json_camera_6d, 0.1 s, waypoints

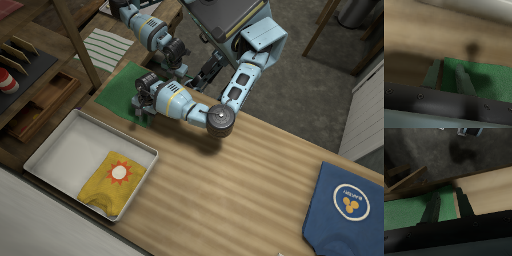R -82 -221 1199, -4 46 89, 88 44 -18, 31. L -203 -29 1092, -18 65 74, -88 -44 18, 31. Base. Camera 991, 4 -46 -89
{"right": {"position": [-0.082, -0.221, 1.199], "rotation": [0.470, -0.774, 0.425, 0.881, 0.436, -0.183], "gripper": 0.031}, "left": {"position": [-0.203, -0.029, 1.092], "rotation": [-0.442, 0.616, -0.652, -0.880, -0.440, 0.181], "gripper": 0.031}, "base": [0.000, 0.000, 0.000]}

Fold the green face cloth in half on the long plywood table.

{"right": {"position": [-0.082, -0.215, 1.209], "rotation": [0.471, -0.773, 0.426, 0.881, 0.435, -0.184], "gripper": 0.031}, "left": {"position": [-0.203, -0.023, 1.101], "rotation": [-0.450, 0.620, -0.642, -0.875, -0.450, 0.179], "gripper": 0.031}, "base": [0.000, 0.000, 0.000]}
